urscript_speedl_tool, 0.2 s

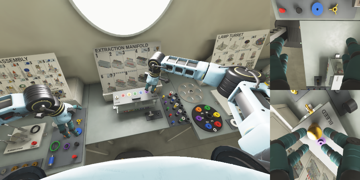R 106 546 393, 0 100 0, -42 0 -91, 30, tips 18 -23 131, 19 23 131, -19 21 130, -19 -21 130. L -296 499 162, 0 100 0, -19 0 98, 112, tips 19 66 131, 19 -66 131, -19 -66 131, -19 66 131. Base. Head -5 55. Camera 718, 0 82 57, 100 0 0

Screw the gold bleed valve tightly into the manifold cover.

speedl(in_tool([0.007, 0.035, 0.003, 0.00, -0.04, -2.09]), a=5) # right
rq_move(184) # right
set_thumb([0.000, -0.003, 0.005]) # right
set_index([0.000, 0.000, 0.000]) # right
set_middle([0.000, 0.006, 0.001]) # right
set_ring([0.000, -0.006, 0.001]) # right
speedl(in_tool([0.000, 0.000, 0.000, 0.00, 0.00, 0.00]), a=5) # left
rq_move(0) # left
set_thumb([0.000, 0.000, 0.000]) # left
set_index([0.000, 0.000, 0.000]) # left
set_middle([0.000, 0.000, 0.000]) # left
set_ring([0.000, 0.000, 0.000]) # left
set_base([0.000, 0.000, 0.00])
set_head([0.00, 0.00])
